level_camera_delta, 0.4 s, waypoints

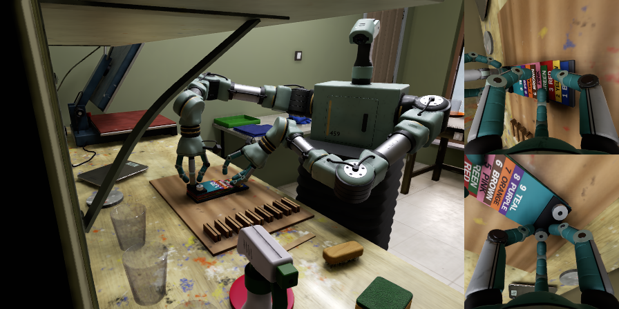R -129 382 875, 0 100 0, -80 0 -60, 28, tips 0 -22 146, 19 11 147, -20 11 147. L -4 399 934, -71 70 2, 46 45 76, 36, tips 0 26 146, 23 -13 146, -23 -13 147. Base. Camera 445, 0 32 95, 100 1 0

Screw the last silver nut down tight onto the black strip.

R499500500501509499491t500504500i496498500m504498500 L499510500500500499511t500509502i500500500m491505502 B500500500
